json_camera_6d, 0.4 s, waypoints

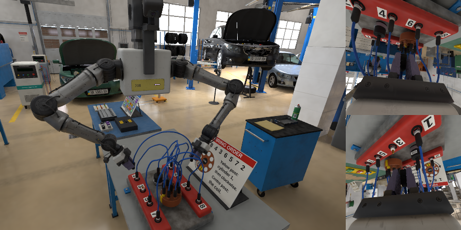R -227 271 987, 56 76 33, -3 -37 93, 17. L 120 242 1056, -56 82 -13, 61 31 -73, 16. Base. Camera 849, 4 -93 -37
{"right": {"position": [-0.227, 0.271, 0.987], "rotation": [-0.830, 0.528, 0.180, -0.035, -0.370, 0.928], "gripper": 0.017}, "left": {"position": [0.120, 0.242, 1.056], "rotation": [0.553, 0.485, 0.677, 0.614, 0.312, -0.725], "gripper": 0.016}, "base": [0.000, 0.000, 0.000]}

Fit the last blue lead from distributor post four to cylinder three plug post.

{"right": {"position": [-0.202, 0.306, 0.972], "rotation": [-0.796, 0.563, 0.222, 0.000, -0.367, 0.930], "gripper": 0.000}, "left": {"position": [0.065, 0.291, 1.007], "rotation": [0.515, 0.440, 0.736, 0.694, 0.289, -0.659], "gripper": 0.000}, "base": [0.000, 0.000, 0.000]}
